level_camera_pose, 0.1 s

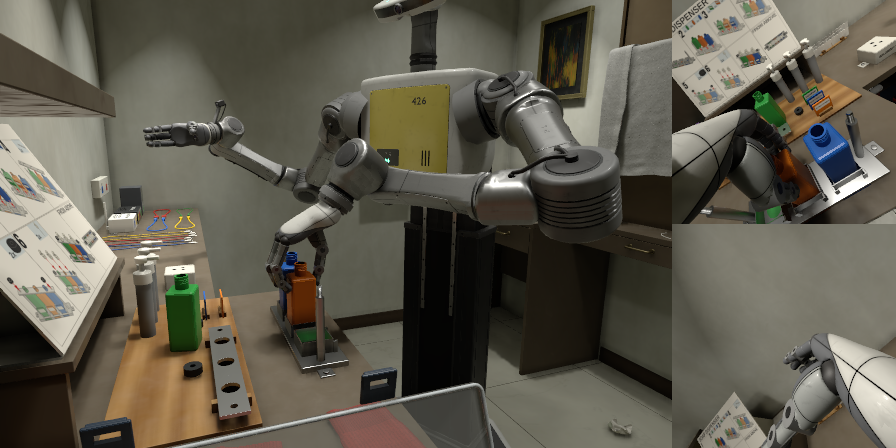R -445 -15 1214, -1 3 -100, -100 9 1, 104, tips 9 -10 133, 25 112 135, 7 113 135, -11 113 131. L -69 256 768, -1 100 5, 95 -1 32, 40, tips 14 -22 134, 25 -78 136, 6 -78 135, -11 -79 132. Base. Camera 361, 0 20 98, 100 1 0
R389496553499503400400509501104t500500500i500500500m500500500r500500500 L483564442499600505595499532040t500500500i500500500m500500500r500500500 B500500500

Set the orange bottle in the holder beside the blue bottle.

L483564442499600505595499532027
